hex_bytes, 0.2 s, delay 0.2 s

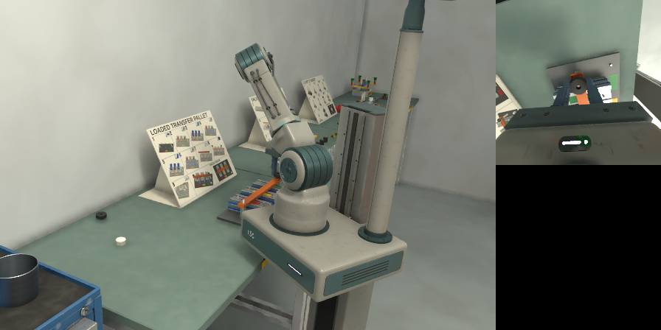R 158 597 1634, 0 100 0, 82 0 -58, 31. Base. Camera 691, 2 33 94, 100 -7 0

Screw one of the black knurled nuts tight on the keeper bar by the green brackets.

8058018018107F4D46FFF800800800
